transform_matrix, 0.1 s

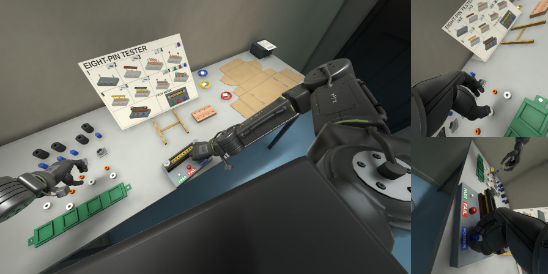R 352 -108 846, 23 -5 -97, 33 94 3, 19, tips 13 23 104, 20 55 105, 6 55 104, -9 36 47, -18 35 43. L 414 296 936, 0 0 -100, -98 20 0, 28, tips 13 -19 104, 20 -60 105, 5 -60 106, -8 -34 55, -18 -33 50. Base. Camera 115 -27 1434, 47 -21 -86, -40 -92 0
right matrix: -0.917 0.329 0.226 0.352 0.326 0.944 -0.052 -0.108 -0.231 0.026 -0.973 0.846; gripper: 0.019; thumb: 0.013 0.023 0.104; index: 0.020 0.055 0.105; middle: 0.006 0.055 0.104; ring: -0.009 0.036 0.047; little: -0.018 0.035 0.043
left matrix: -0.200 -0.980 0.002 0.414 -0.980 0.200 -0.003 0.296 0.003 -0.003 -1.000 0.936; gripper: 0.028; thumb: 0.013 -0.019 0.104; index: 0.020 -0.060 0.105; middle: 0.005 -0.060 0.106; ring: -0.008 -0.034 0.055; little: -0.018 -0.033 0.050
base: 0.000 0.000 0.000

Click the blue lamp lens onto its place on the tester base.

right matrix: -0.975 0.187 0.122 0.353 0.186 0.982 -0.016 -0.108 -0.123 0.007 -0.992 0.852; gripper: 0.021; index: 0.020 0.057 0.105; middle: 0.006 0.056 0.105; ring: -0.009 0.034 0.051; little: -0.018 0.033 0.047
left matrix: -0.200 -0.980 0.002 0.414 -0.980 0.200 -0.003 0.296 0.003 -0.002 -1.000 0.936; middle: 0.005 -0.061 0.106; little: -0.018 -0.033 0.049
